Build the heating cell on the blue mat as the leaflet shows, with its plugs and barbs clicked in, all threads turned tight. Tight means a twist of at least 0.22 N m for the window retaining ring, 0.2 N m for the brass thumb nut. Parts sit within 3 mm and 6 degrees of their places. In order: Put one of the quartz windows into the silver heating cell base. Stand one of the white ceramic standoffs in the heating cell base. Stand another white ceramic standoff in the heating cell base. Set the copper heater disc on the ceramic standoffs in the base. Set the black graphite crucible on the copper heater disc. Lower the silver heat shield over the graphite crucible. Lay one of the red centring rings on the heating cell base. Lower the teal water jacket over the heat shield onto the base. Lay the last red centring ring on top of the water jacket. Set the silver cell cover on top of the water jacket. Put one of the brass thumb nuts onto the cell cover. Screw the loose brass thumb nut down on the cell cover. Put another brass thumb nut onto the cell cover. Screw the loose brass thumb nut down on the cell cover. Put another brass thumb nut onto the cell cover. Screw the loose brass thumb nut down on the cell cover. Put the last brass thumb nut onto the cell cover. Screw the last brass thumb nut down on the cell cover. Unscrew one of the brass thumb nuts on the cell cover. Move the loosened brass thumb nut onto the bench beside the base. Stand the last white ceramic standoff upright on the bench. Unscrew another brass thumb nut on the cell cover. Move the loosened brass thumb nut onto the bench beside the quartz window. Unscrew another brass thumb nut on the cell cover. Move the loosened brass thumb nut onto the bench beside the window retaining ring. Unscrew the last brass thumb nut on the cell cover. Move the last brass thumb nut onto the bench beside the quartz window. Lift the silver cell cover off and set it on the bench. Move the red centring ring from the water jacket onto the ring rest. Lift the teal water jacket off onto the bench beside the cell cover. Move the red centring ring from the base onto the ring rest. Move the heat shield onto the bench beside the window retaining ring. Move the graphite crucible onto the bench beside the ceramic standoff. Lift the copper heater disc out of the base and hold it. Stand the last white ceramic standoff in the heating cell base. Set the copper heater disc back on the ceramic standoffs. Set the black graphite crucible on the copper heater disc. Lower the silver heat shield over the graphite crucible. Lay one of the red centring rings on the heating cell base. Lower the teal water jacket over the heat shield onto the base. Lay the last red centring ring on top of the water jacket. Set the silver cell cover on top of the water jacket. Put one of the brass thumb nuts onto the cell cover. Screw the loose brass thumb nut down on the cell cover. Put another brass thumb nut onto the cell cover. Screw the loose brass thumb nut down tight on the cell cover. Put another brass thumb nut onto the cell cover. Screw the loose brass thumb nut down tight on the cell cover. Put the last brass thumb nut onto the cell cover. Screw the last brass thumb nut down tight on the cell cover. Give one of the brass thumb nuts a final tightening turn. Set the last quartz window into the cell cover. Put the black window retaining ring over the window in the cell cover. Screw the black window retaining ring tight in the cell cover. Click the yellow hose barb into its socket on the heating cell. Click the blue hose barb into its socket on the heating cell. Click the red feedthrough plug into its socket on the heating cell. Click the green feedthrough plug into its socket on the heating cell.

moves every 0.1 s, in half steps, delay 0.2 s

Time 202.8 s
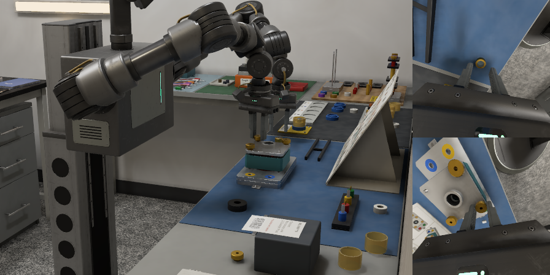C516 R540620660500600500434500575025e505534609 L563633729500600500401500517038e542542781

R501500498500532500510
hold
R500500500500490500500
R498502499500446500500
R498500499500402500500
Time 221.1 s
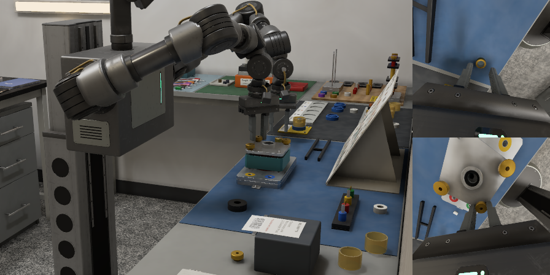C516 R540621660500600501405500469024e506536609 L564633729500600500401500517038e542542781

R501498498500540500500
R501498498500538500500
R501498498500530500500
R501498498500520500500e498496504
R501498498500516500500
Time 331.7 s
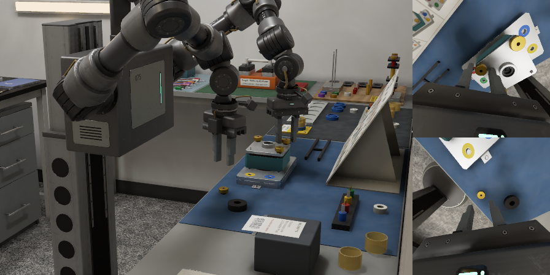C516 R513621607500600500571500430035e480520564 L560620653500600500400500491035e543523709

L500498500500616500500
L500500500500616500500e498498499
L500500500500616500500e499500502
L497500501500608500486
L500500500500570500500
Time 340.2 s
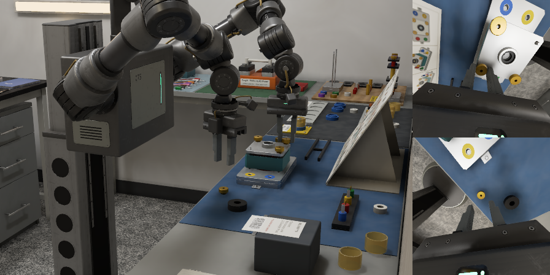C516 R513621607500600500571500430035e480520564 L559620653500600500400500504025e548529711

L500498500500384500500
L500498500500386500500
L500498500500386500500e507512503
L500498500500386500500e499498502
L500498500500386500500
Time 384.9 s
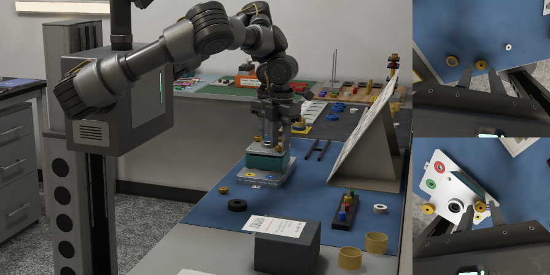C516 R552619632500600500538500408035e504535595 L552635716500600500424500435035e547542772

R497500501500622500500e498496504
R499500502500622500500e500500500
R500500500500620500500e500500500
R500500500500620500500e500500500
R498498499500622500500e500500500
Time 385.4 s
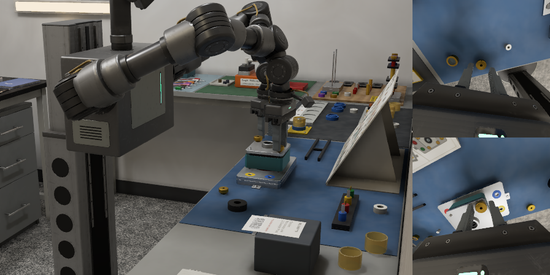C516 R552619633500600500434500425035e504535595 L552634716500600499424500435035e547542772

R498498499500624500500e500500500
R500500500500622500500e497496501
R500500500500620500500e502502501
R500500500500622500500e502502501
R500500500500624500500e500500500
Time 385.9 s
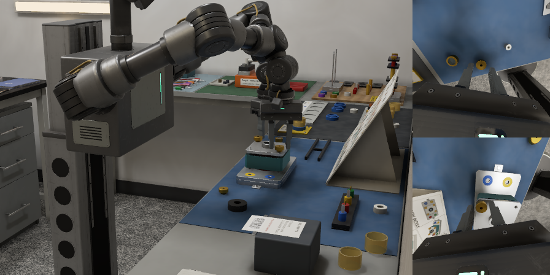C516 R552619633500600500403500525035e504535595 L552635716500600500424500435035e547542772

R498500499500622500500e502502501
R498500499500614500487e500500500
R500500500500576500500
R500500500500532500500
R500500500
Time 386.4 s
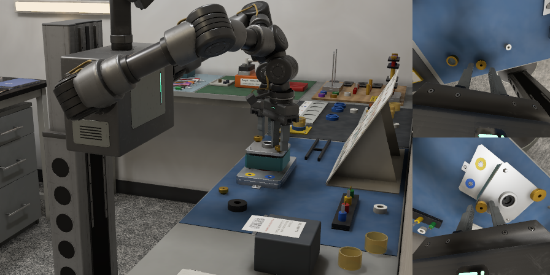C516 R552619632500600500474500596035e504535595 L552635716500600500424500435035e547542772

hold
hold
R500500500500500500495
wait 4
R501502498
hold
hold
R501502498502452501500e493484506
R501502498502402501500
R499502497500378500500
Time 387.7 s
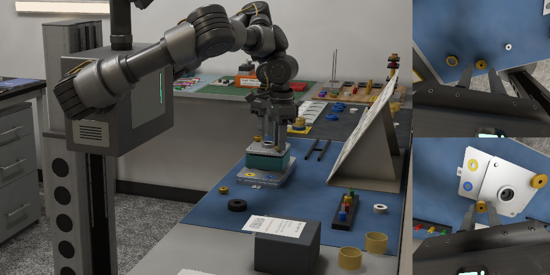C516 R552619633500600500469500595025e504534595 L552635716500600499424500435035e547542772

R499502497498376499500
R499500497498378499500e485470520
R499500497500378500500
R501500498500378500500
R501500498500378500500
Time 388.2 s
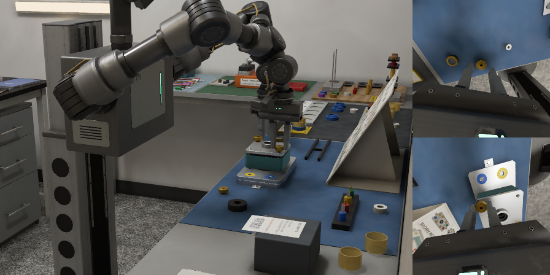C516 R552619633500600500401500515025e501527600 L552635716500600499424500435035e547542772

R501500498501378498500e495492507
R501500498501380498500e501502498
R501500498500378500500e500500500
R501500498501378498500e500498500
R501500498501378498500e501500498
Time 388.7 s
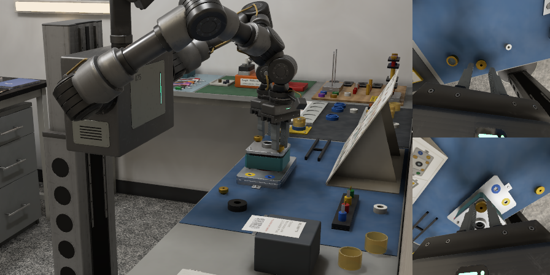C516 R552619633499600500442500418025e499525602 L552634716500600500424500435035e547542772

R501500498501378498500e501502498
R501500498500378500500e499498502
R501500498500378500500e499498502
R501500498500378500500e501502498
R501500498501378498500e499500497
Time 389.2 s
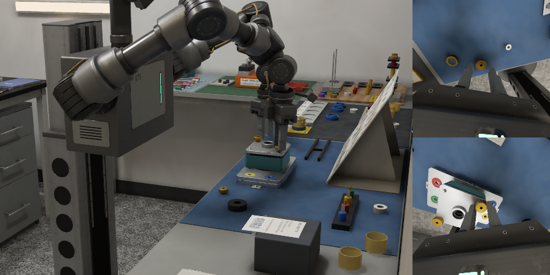C516 R552619633500600500547500412025e499525602 L552634716500600499424500435035e547542772

R501500498501378498500e498498499
R500500500500376500500e499498502
R500500500500380500500e501500503
R500500500500380500500e500500500
R500500500500378500500
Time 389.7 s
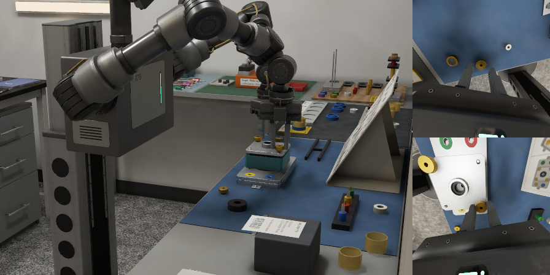C516 R552619633500600500600500503025e499525602 L552635716500600499424500435035e547542772

R500500500500386500500
R498500499500424500500
R498500499500466500500
hold
hold
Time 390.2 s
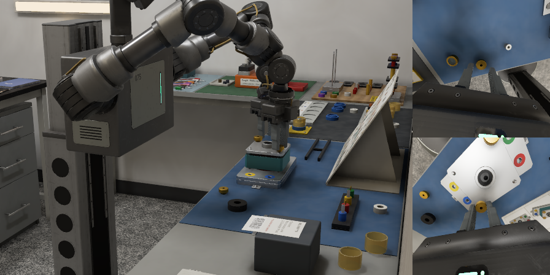C516 R552619633500600500568500573025e498522604 L552635716500600499424500435035e547542772

hold
R500496500
R500490500
R500486500
R500488500
R500492500
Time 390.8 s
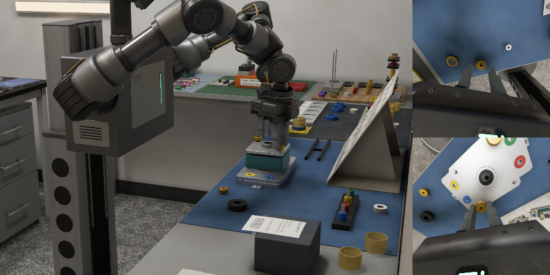C516 R552617633500600500568500573025e497522604 L552635716500600500424500435035e547542772

hold
hold
hold
R494480493500510500500 L501472498
R488466486500524500500 L500446496500506500500
R474474470500550500500 L494432478500530500500
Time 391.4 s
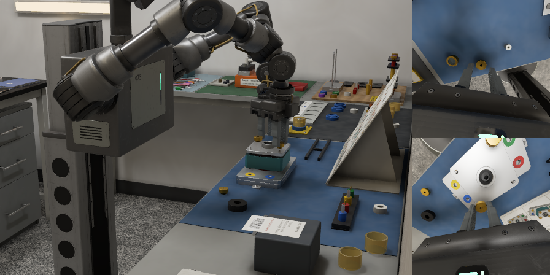C516 R552616633500600500569500573025e496520604 L552634716500600500424500435035e546541773

R460494455499574502500 L489436459500558500503e490450468
R456508445501588503500 L487452438502578501500e500452444
R456516443500592500500 L485472427502586501500e509464430
R455518442500592500500 L483484420500590500500e514472424
R453516446499592502500 L483486421500590500500e512476423
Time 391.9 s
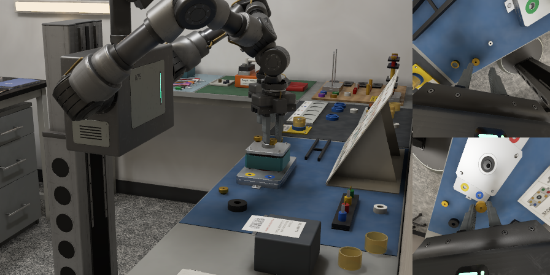C516 R544613623500600500597500523025e492519588 L550619706500600500403500474038e545530763

R452516448499592502500 L483486421499590502500e509480421
R455518447499592502500 L483488421499590502500e506482422
R460526451500592500500 L483488420498590499500e502482423
R463542454500588500500 L483488420500590500500e498482421
R473564467498568499500 L482486419500590500500e493484422
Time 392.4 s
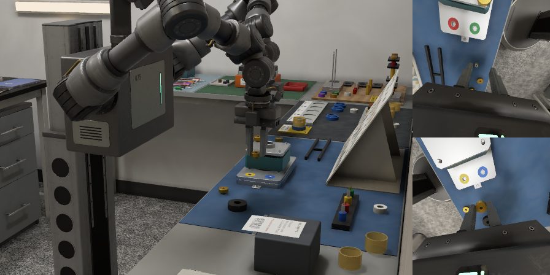C516 R532618608499600500582501443025e487524569 L545616685499600500415499553038e547524742

R483576482499542502500 L483486421500588500500e491484427
R493570495499520502500 L486488429498582499500e489486433
R498550499 L488492439497572501500e487488443
R499530502 L490496455499554502500e490494457
R500516500 L493500471500534500500
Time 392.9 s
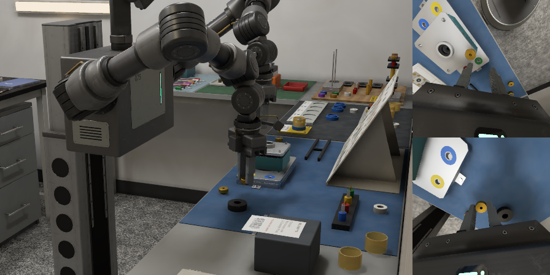C516 R527635602499600500550501413025e491535563 L541613665500600500478500598038e544520722

R500506500 L497506486498516499500
L500510496498506499500
hold
L499502502
hold
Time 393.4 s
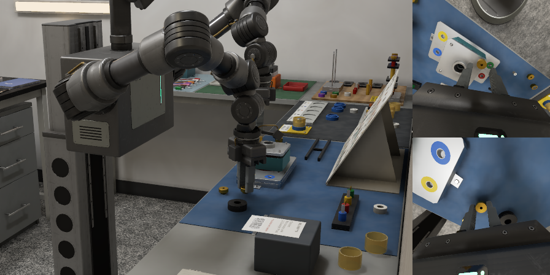C516 R527638602499600500550501413025e491537563 L540614660500600500501500600038e544520718

R500500500
hold
hold
hold
R499508502 L500514500
R499518502 L499528502503500499500
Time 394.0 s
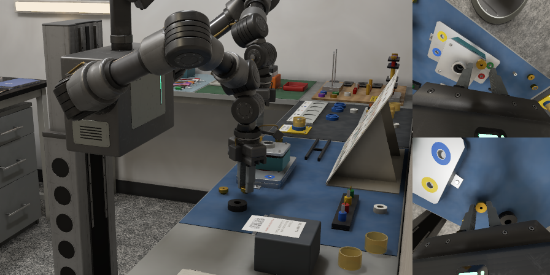C516 R527638602499600500550501413025e492537563 L540614660500600500500500600038e544520718

R500518500 L499530502
R501510498501500498500 L500524500500500500500
R500504500 L498516499
L500510500
hold
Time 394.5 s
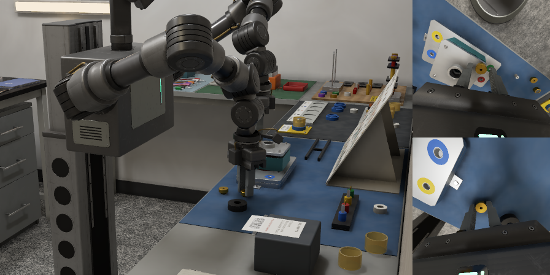C516 R527640602500600500550500413025e492539562 L540620660500600500500500600038e546524716

hold
R500504500500500500510 L500500500500500500479
hold
hold
hold
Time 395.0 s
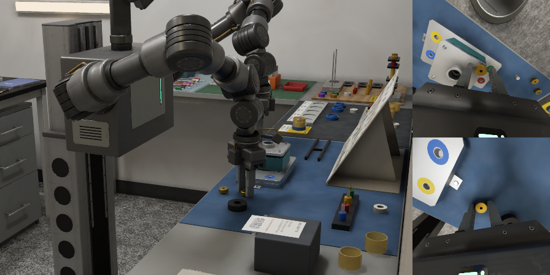C516 R527641602500600500550500413035e493539562 L540621660500600500500500600034e546524716

hold
R500500500
R500498500 L500498500500498500500
R500486500 L500498500500484500490
R500472500 L500498500500468500500
R498468499 L500498500500460500500
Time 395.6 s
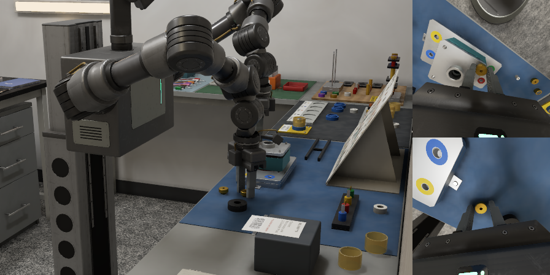C516 R527640602500600500550500413035e492538562 L540621660500600500496500600025e546525716

R500472500 L500498500500460500500
R499484502 L500498500500460500500
L500498500500460500500
L500498500500460500500
L500498500500460500500
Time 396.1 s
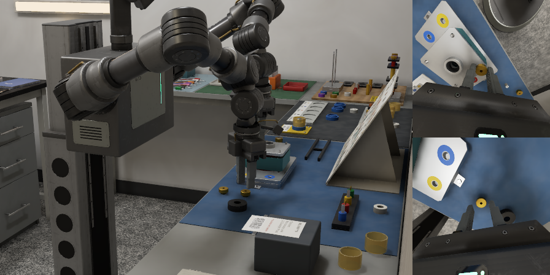C516 R527635603500600500550500413035e490535562 L540621660500600500461500592025e547526717

L500498500500462500500e498496499
L500498500500460500500
L500498500501460498500
L500498500501462498500
L500498500500478500500
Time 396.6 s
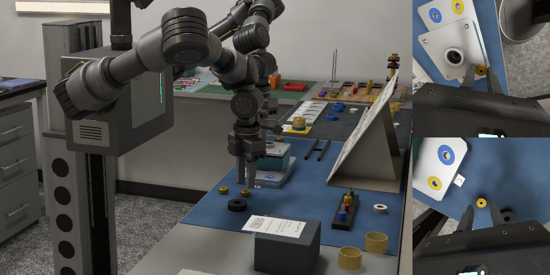C516 R527635603500600500550500413035e490535562 L540621660500600500430500572025e548526717

L500498500500492500500
hold
hold
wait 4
L500496500500450500500
L500496500500402500500
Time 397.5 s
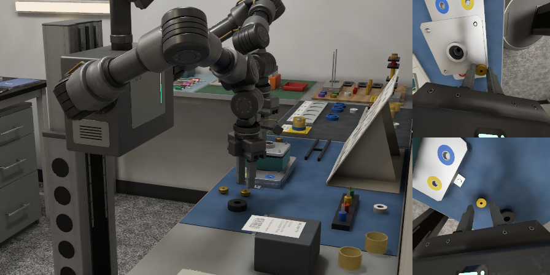C516 R527635603500600500550500413035e490535562 L540621660500600500423500564025e548527716

L500496500500380500500e506508502
L500496500500378500500
L500496500501378498500
L501496498501378498500
L501496498501378498500e503506499
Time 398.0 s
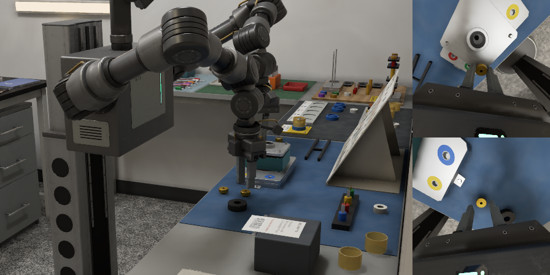C516 R527635602500600500550500413035e490535562 L540621660500600500405500469025e550530717

L501496498501378498500
L500496500501378498500
L502496501501378498500e496492498
L502496501501376498500e490482498
L502496501501376498500
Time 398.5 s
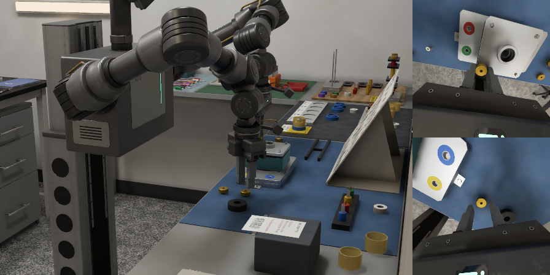C516 R527635603500600500550500413035e490535562 L540621660499600500485500401025e551532717

L502496501501376498500e501502498
L502496501501378498500
L502496501501378498500e493490497
L502496501501378498500e490484498
L502496501500376500500
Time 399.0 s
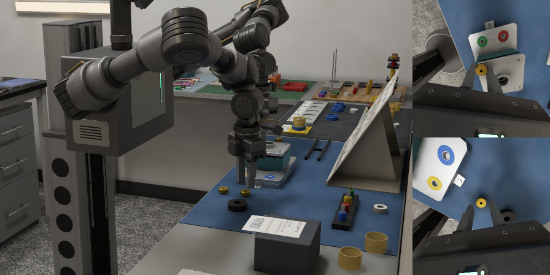C516 R527635602500600500550500413035e490535562 L540620660500600500582500443025e551532717

L502496501500378500500e503504499
L500496500500378500500
L500496500500386500500
L500496500500426500500
L500496500500468500510
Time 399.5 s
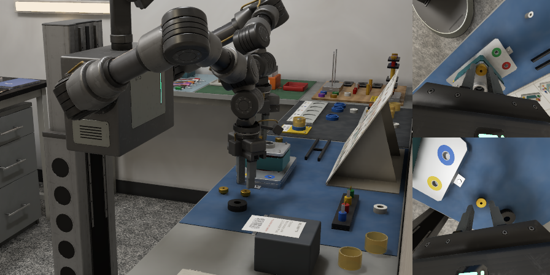C516 R527635602500600500550500413035e490535562 L540620660500600500588500547025e552533717

hold
L500496500500510500500
L500496500500550500500e492486499
L499500502500590500500
L499500502502610501500
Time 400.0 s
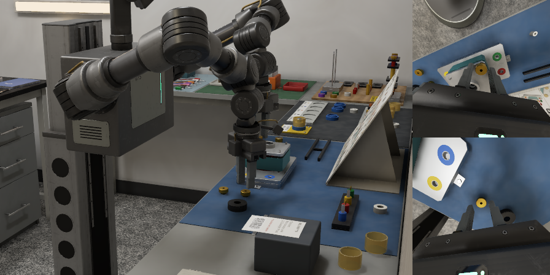C516 R527635603500600500550500413035e490535562 L540620660500600500588500547035e552532717

L500500500500614500500
L500500500500614500500e490486498
L499500502500614500500
L498500499500614500500
L500500500500614500500e493488497
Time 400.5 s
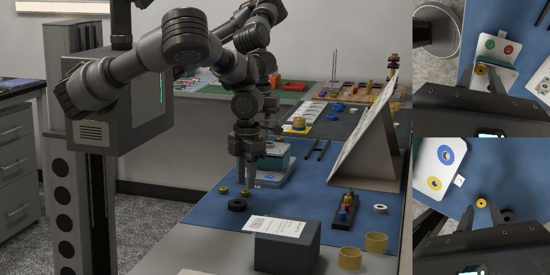C516 R527635603500600500550500413035e490535562 L540620660500600500587500450035e550530717

L500500500500614500500
L500500500500614500500
L500500500500614500500e493488497
L500498500500616500500
L499498502500614500500
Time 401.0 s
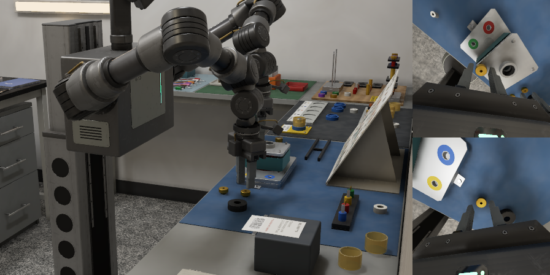C516 R527635603500600500550500413035e490535562 L540620660500600500501500400035e548527717

L498500499500612500500e490488498
L500500500500614500500
L500500500500612500500
L500500500500614500500e492488499
L500500500500614500500
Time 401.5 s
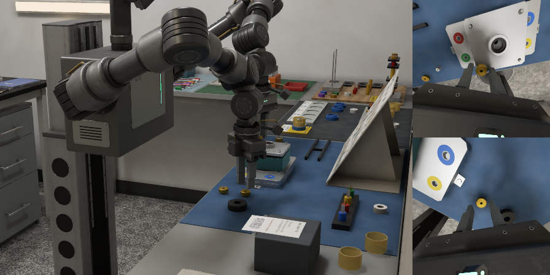C516 R527635602500600500550500413035e490535562 L540620660500600500415500448035e546524716

L500498500500614500500
L499498502502612501500e491488496
L499500502501614503500
L500500500499612502500e489488495
L501500498500614500500
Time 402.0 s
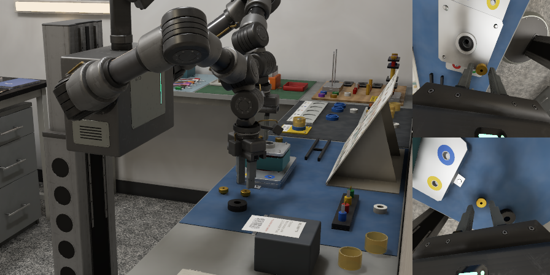C516 R527635602500600500550500413035e490535562 L540620660500600501412500547035e544521715

L500500500500614500500
L498500499500614500500
L500500500500606500487e489488495
L500500500500570500500
L500498500500528500500
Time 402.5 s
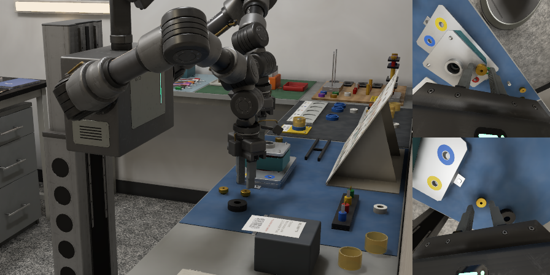C516 R527635603500600500550500413035e490535562 L540620660500600500494500600035e541518714

L500498500500508500500
hold
L500498500500500500495
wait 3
L500498500500452500500
L500498500500408500500
